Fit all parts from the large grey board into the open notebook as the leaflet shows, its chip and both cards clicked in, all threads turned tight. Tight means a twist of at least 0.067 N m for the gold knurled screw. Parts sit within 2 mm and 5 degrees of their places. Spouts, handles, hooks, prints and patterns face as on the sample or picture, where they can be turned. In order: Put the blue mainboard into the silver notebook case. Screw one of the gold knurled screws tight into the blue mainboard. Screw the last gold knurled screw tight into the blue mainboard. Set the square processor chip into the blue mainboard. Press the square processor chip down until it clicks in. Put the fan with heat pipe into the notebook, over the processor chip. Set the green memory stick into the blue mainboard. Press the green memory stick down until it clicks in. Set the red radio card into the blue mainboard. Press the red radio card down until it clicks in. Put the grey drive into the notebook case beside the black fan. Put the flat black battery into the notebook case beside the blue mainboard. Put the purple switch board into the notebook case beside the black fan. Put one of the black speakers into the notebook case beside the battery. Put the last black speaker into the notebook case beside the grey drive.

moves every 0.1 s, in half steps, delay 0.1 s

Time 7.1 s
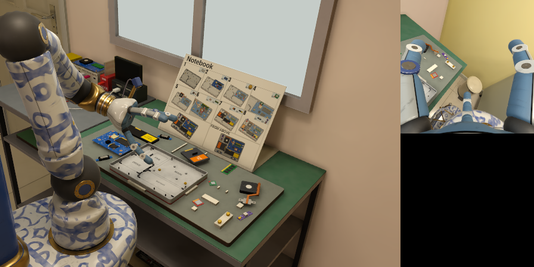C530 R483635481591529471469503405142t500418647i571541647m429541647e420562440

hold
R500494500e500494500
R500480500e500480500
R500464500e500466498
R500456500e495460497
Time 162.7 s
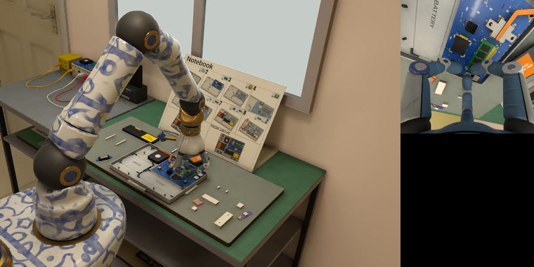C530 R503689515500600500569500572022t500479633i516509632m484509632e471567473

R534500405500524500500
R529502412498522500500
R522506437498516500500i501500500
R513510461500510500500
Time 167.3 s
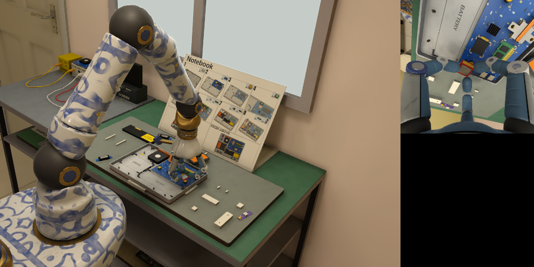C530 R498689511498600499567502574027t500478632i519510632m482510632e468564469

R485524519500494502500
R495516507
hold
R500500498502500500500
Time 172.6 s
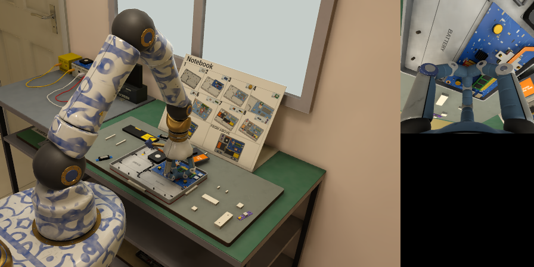C530 R493694515500600500562500579000t500494631i506503631m495503631e469566475

R515462540498528498500t500490502i508505502m491505502
R523468563497544494500
R529484582497556492500
R532494592499562492500
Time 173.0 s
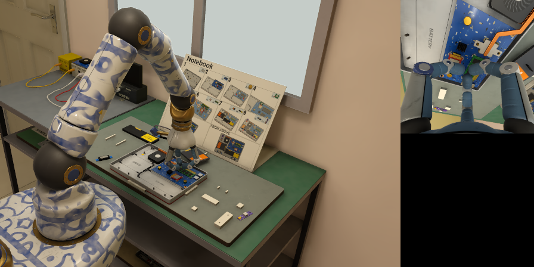C530 R496689524501600498577501564012t500485633i512506632m488507632e466567479

R532498592501562492500i501501500
R531496584501558492500
R528496576500552490500e499546551
R520498557501540492500
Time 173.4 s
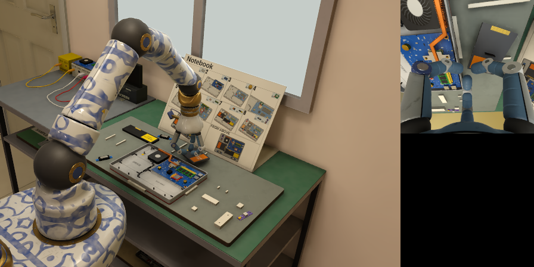C530 R503688544504600494597497523016t500484633i514508633m486508633e465577493

R512500536501526496500
R507500517502512498500
hold
R500500500
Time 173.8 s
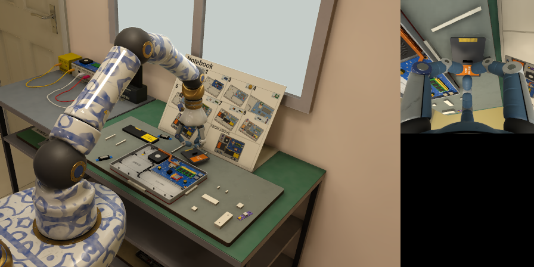C530 R506687553506600493600494501016t500484633i514508633m486508633e465584499

hold
R500502500
R502512498
R502524498
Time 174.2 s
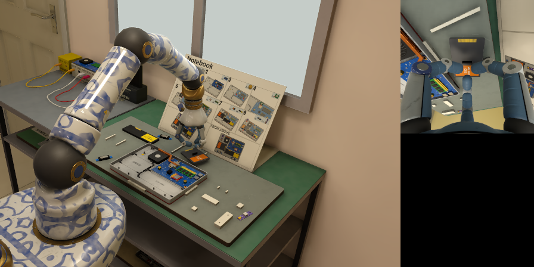C530 R506688553507600493600494502016t500484633i514508633m486508633e465584499

R502530498
R502530498
R502524498
R502516500
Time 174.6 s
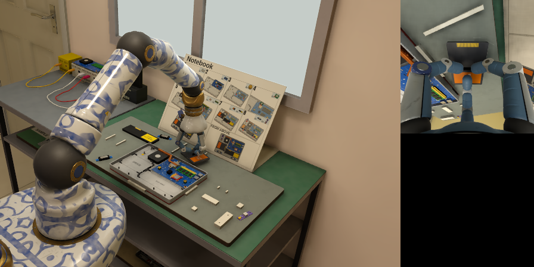C530 R507694552506600493600494502016t500484633i514508633m486508633e466586500

R500508500
hold
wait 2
Rt500505500i496498500m505497500
hold
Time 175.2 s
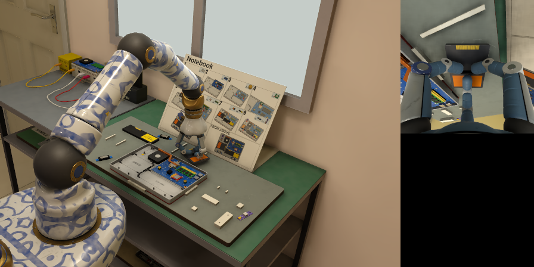C530 R507696552507600493600494502016t500484633i514508633m486508633e466587501

Rt500505500i496498500m505497500
Rt500505500i496497500m505497500
Rt500505500i496497500m505497500
Rt500500499i495497500m500500499
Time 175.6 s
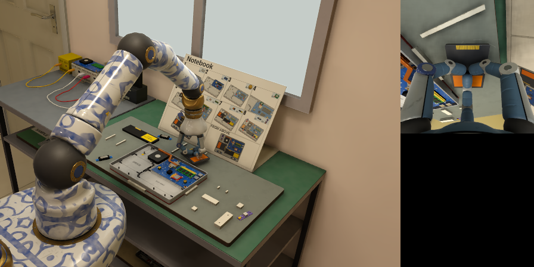C530 R507696552507600493600494502005t500490633i510505633m491505633e466587501

Ri495498499
Rt500505497i495498496m507496495
Rt500509495i491496492m513493491
Rt500512493i488494489m516491488
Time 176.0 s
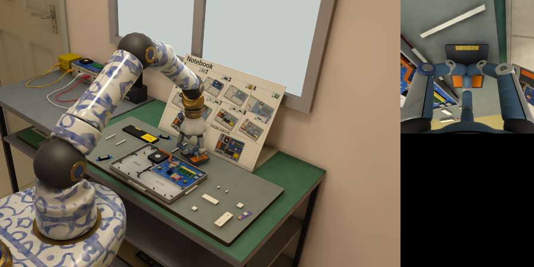C530 R507696552507600493600494502002t500491632i507503633m491505633e466587501

Rt500510493i488494489
hold
R500496498
R500492500
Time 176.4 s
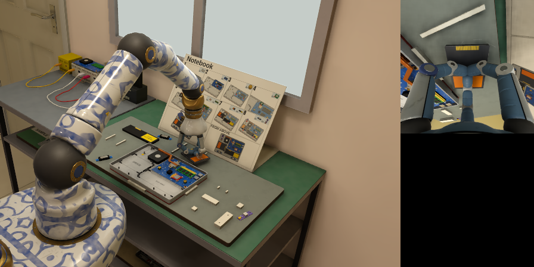C530 R507696552506600493600494502000t500493632i506503632m492506633e466587501

R500490500
R500488500
R500486500
R500482500
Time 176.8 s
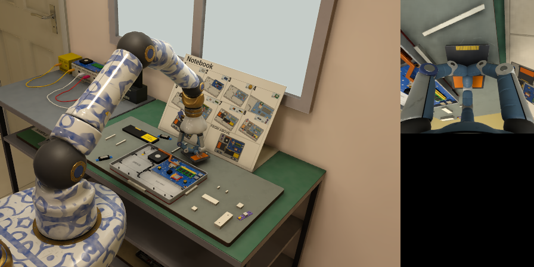C530 R507694552506600493600494502000t500493632i506503632m492506633e466586500

R500484500
hold
R500498500500500502500
hold
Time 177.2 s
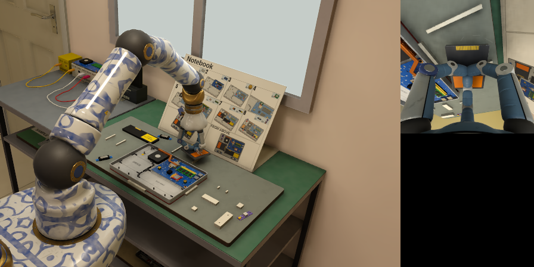C530 R507691552507600493600494502000t500493632i506503632m492506633e465585499

hold
R496486499500490500500
R489472496498476502500
R478474490497450505500
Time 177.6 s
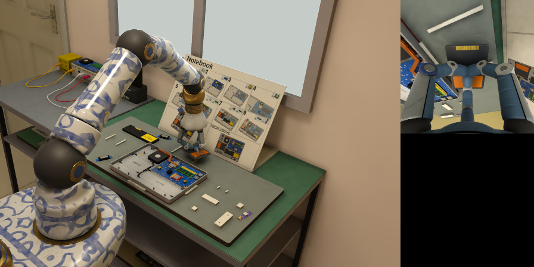C530 R506690552506600494600494505000t500493632i506503632m492506633e466584499

R465486486497426507500
R456494483495410507500
R454498482495404507500
R454500484495402507500
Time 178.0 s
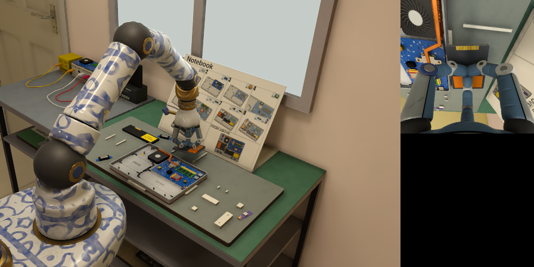C530 R499687549505600495584498554000t500493632i506503632m492506633e465578493

R454498484495402507500
R454498482495402507500
R452500482495402509500
R454500482495402507500
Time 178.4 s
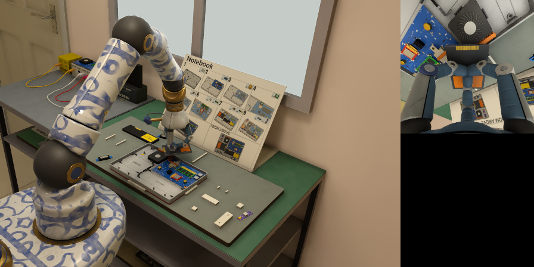C530 R489686545505600496524503597000t500493632i506503632m492506633e466573488

R454500482495402507500
R452500482497402507500
R454500482497402507500
R454500482497402507500
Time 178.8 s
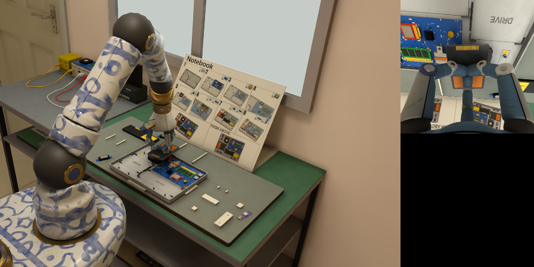C530 R479687541503600497450504587000t500493632i506503632m492506633e467570483

R453498484499402506500e517496479
R453498484499402504500e517498481
R454500482499402504500
R456506483499408504500
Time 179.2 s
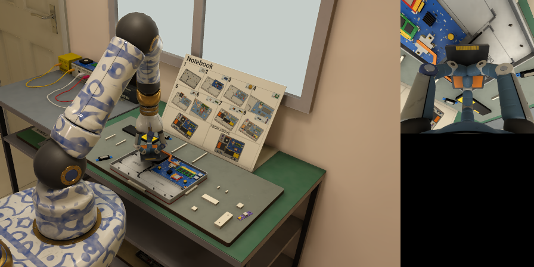C530 R468686537502600498404502528000t500493632i506503632m492506633e470569478

R461514485499418504500
R474524488499446504500
R487530494500474502500
R496520499
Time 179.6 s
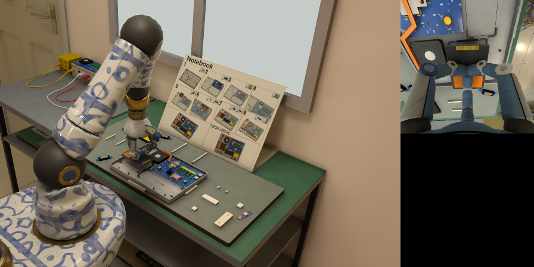C530 R460690533500600498405500470000t500493632i506503632m492506633e473571478

R500506500500498500500
hold
hold
R502502500
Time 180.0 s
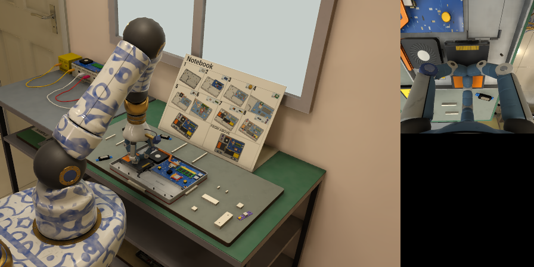C530 R460692533500600498406500465000t500493632i506503632m492506633e474572479

R502504500498502498500
hold
R500502500t500509494m515489487
hold
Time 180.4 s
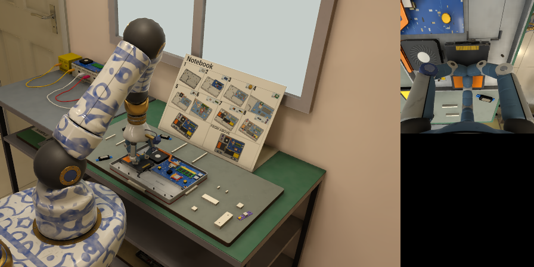C530 R460693533501600497406500466000t500493632i506503632m492506633e474572480

R500502498
hold
R502500500
R502500502
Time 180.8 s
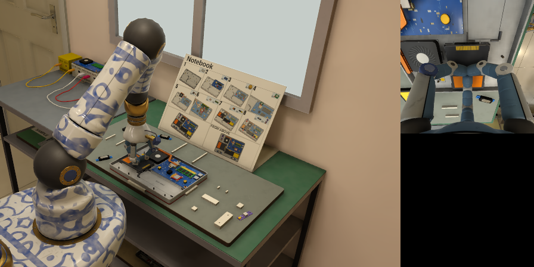C530 R460694533501600497406500466000t500493632i506503632m492505633e474573480

R500502502
hold
R498502500
hold
R498504500
hold
R500504500
hold
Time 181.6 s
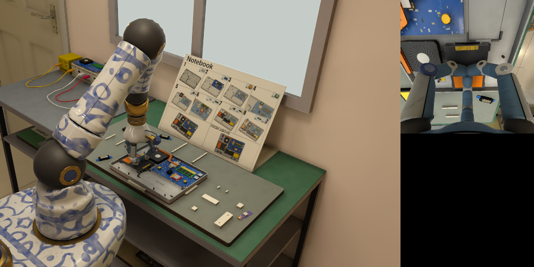C530 R460694533501600497406500466000t500493632i506503632m492506633e474573480

hold
R500498500
R498492500
R498492500
hold
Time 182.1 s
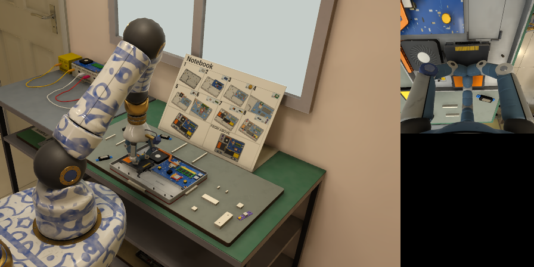C530 R460693533501600497406500466000t500493632i506503632m492506633e474572480

hold
R500496498505500507500
R500498498508502513500
R502500500506502509500
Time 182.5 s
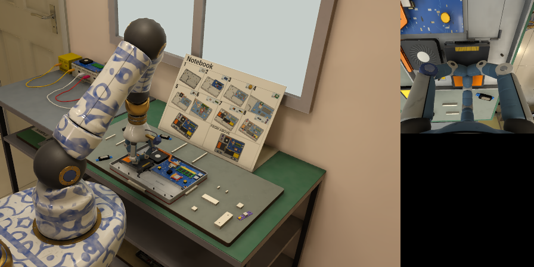C530 R460693533498600499406498467000t500493632i506503632m492505633e474572479

R500502500
hold
R500502498
R502502498
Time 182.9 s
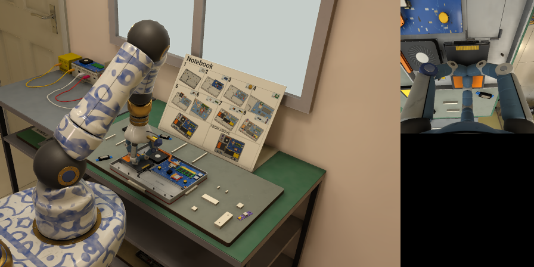C530 R460693533495600501406496467000t500493632i506503632m492505633e476573477

R502502500
hold
R500502502
hold
